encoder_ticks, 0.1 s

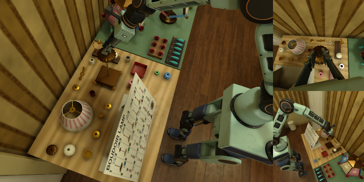R joints 5 38 -14 93 50 34 -72, 675 -94 284, 47 17 -87, 32 -95 -1, 26. Torso joints 444. Base. Camera 457 373 929, 3 -43 -90, -95 -30 11
2105,2476,1884,3111,2614,2433,1233,26,444,0,0,2048

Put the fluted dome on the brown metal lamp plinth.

2140,2521,1933,3122,2656,2377,1171,20,444,0,0,2048
